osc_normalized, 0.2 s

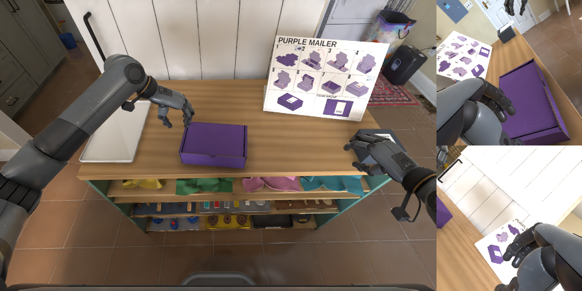R 447 -392 993, 58 13 -80, 74 33 59, 35, tips 17 21 123, 26 73 125, 6 73 124, -15 73 121. L 575 132 994, 0 0 -100, -21 98 0, 36, tips 17 -20 123, 26 -73 125, 6 -73 124, -15 -74 121. Base. Head 0 53. Camera 124 0 1465, 61 0 -80, 0 -100 0

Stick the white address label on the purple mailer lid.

[-0.022, -0.286, -0.028, 0.067, -0.148, -0.136, 0.26, 0.000, 0.000, 0.000, 0.000, 0.000, 0.000, 0.000, 0.000, 0.000, 0.000, 0.000, 0.000, 0.000, 0.000, 0.000, 0.000, 0.000, 0.000, 0.24, 0.000, 0.000, 0.000, 0.000, 0.000, 0.000, 0.000, 0.000, 0.000, 0.000, 0.000, 0.000, 0.000, 0.000, 0.000, 0.000, 0.000]
